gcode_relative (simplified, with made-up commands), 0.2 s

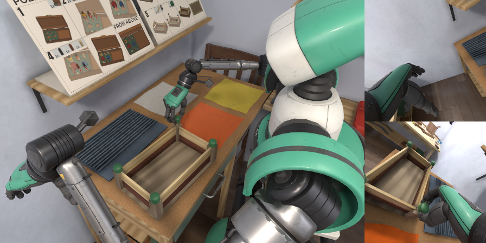R 428 -211 928, 0 0 -100, 44 90 0, 21, tips 15 28 124, 24 64 125, 6 64 125, -10 43 56, -22 42 51. L 522 321 1111, 0 0 -100, -100 0 0, 96, tips 15 12 123, 21 -106 124, 4 -106 125, -13 -107 122, -28 -104 102. Base. Camera 146 525 1585, 25 -72 -65, -94 -33 0

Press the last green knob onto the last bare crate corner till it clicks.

T1 G91 G1 X0.1 Y-0.1 Z-0.8 A0.0 B0.0 C0.0 S5.9
